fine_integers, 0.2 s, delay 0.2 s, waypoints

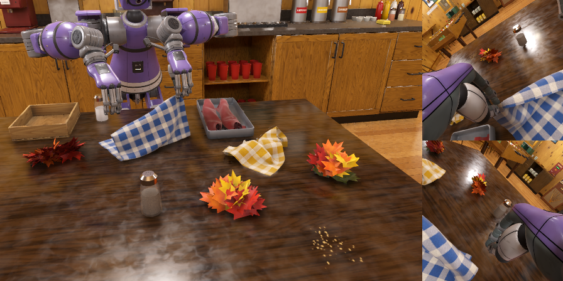R 694 -143 913, 5 1 -100, 95 30 5, 0, tips 15 49 120, 21 54 125, 4 52 123, -13 50 122. L 623 68 919, 5 0 -100, -99 -11 -5, 0, tips 14 -44 122, 21 -56 125, 5 -55 123, -13 -54 122. Base. Camera 1653 -156 1258, -85 28 -44, 31 95 0
69399,-14261,91327,18406,25085,605,0,1493,4940,12021,2065,5372,12474,394,5172,12341,-1274,5032,12154,62260,6783,91862,-23147,20716,-497,0,1435,-4364,12178,2148,-5608,12451,454,-5533,12337,-1262,-5357,12204,0,0,0

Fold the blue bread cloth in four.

68052,-14687,90176,18434,25124,514,0,1609,4942,12009,2030,4811,12311,404,5143,12404,-1275,5027,12155,60651,6317,90640,-23470,20453,-386,0,1681,-5679,11601,2039,-4775,12094,468,-5262,12223,-1264,-5443,12207,-4,-31,2
